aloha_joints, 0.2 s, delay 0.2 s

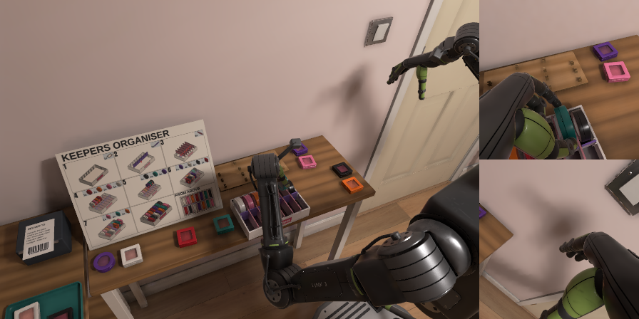R joints 72 65 -33 114 -107 102 -144, 450 -333 1077, 0 0 -100, 100 0 0, 96, tips 15 -12 123, 21 106 124, 4 106 125, -13 107 122, -28 104 102. L joints 31 22 -12 109 49 -94 34, 489 133 882, -18 -48 -86, -98 14 13, 31, tips 16 -15 124, 15 -77 125, 7 -45 63, -10 -42 56, -22 -42 51. Torso joints 354. Base. Camera -24 613 1621, 61 -39 -69, -54 -84 -1
[0.543, 0.391, -0.203, 1.908, 0.855, -1.644, 0.593, 0.32, 0.016, -0.015, 0.124, 0.015, -0.077, 0.125, 0.007, -0.045, 0.063, -0.010, -0.042, 0.056, -0.022, -0.042, 0.051, 1.251, 1.128, -0.572, 1.985, -1.874, 1.784, -2.511, 1.00, 0.015, -0.012, 0.123, 0.021, 0.106, 0.124, 0.004, 0.106, 0.125, -0.013, 0.107, 0.122, -0.028, 0.104, 0.102, 0.354, 0.000, 0.000, 0.000]

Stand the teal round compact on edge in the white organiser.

[0.515, 0.389, -0.212, 1.905, 0.835, -1.608, 0.576, 0.16, 0.016, -0.027, 0.122, 0.016, -0.066, 0.124, 0.007, -0.045, 0.063, -0.010, -0.042, 0.056, -0.021, -0.041, 0.051, 1.251, 1.128, -0.572, 1.985, -1.874, 1.784, -2.511, 1.00, 0.015, -0.012, 0.123, 0.021, 0.106, 0.124, 0.004, 0.106, 0.125, -0.013, 0.107, 0.122, -0.028, 0.104, 0.102, 0.354, 0.000, 0.000, 0.000]
